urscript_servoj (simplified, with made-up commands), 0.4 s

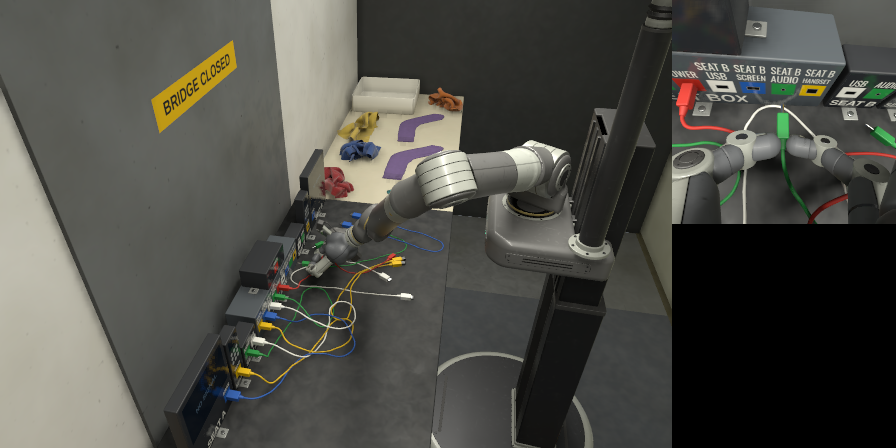R joints -60 68 -49 125 155 45 -38, 649 79 54, 73 -5 -69, -1 -100 6, 5, tips 0 -16 160, 30 126 156, 0 12 162, -30 127 155. Torso joints 869. Camera 225 1206 1047, 24 -78 -58, -96 -27 -3
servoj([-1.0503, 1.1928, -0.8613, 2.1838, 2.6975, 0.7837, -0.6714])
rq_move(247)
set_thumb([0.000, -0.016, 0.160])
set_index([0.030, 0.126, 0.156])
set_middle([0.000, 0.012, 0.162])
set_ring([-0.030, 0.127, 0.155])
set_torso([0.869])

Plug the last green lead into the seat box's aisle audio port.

servoj([-1.0581, 1.2119, -0.8640, 2.1825, 2.7181, 0.7992, -0.6777])
rq_move(255)
set_thumb([0.000, 0.007, 0.143])
set_middle([0.000, -0.022, 0.134])
set_ring([-0.030, 0.126, 0.155])
